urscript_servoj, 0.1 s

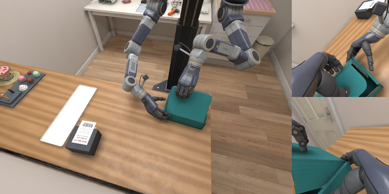R joints 24 52 -53 48 103 -60 -10, 608 -28 65, -33 78 -53, 92 39 0, 95, tips 15 -8 124, 21 102 125, 4 102 125, -12 103 122, -28 101 104. L joints 20 69 -65 92 40 -86 42, 558 30 169, 3 0 -100, -97 26 -3, 49, tips 15 -14 124, 21 -78 125, 4 -78 125, -12 -78 121, -27 -80 109. Torso joints 590. Base. Camera 1022 -19 712, -57 -17 -81, -26 96 -1
servoj([0.4253, 0.9056, -0.9324, 0.8441, 1.7911, -1.0519, -0.1772]) # right
rq_move(3) # right
set_thumb([0.015, -0.008, 0.124]) # right
set_index([0.021, 0.102, 0.125]) # right
set_middle([0.004, 0.102, 0.125]) # right
set_ring([-0.012, 0.103, 0.122]) # right
set_little([-0.028, 0.101, 0.104]) # right
servoj([0.3525, 1.2075, -1.1343, 1.6068, 0.7031, -1.5096, 0.7334]) # left
rq_move(126) # left
set_thumb([0.015, -0.014, 0.124]) # left
set_index([0.021, -0.078, 0.125]) # left
set_middle([0.004, -0.078, 0.125]) # left
set_ring([-0.012, -0.078, 0.121]) # left
set_little([-0.027, -0.080, 0.109]) # left
set_torso([0.590])
set_base([0.000, 0.000, 0.0000])

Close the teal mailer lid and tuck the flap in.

servoj([0.4235, 0.9067, -0.9315, 0.8410, 1.7929, -1.0538, -0.1796]) # right
rq_move(5) # right
set_index([0.021, 0.102, 0.126]) # right
set_middle([0.004, 0.101, 0.125]) # right
set_little([-0.028, 0.102, 0.104]) # right
servoj([0.3704, 1.1596, -1.1687, 1.6286, 0.6405, -1.4628, 0.7452]) # left
rq_move(130) # left
set_thumb([0.015, -0.016, 0.124]) # left
set_index([0.021, -0.079, 0.125]) # left
set_little([-0.027, -0.081, 0.109]) # left
set_base([0.000, 0.000, -0.0001])
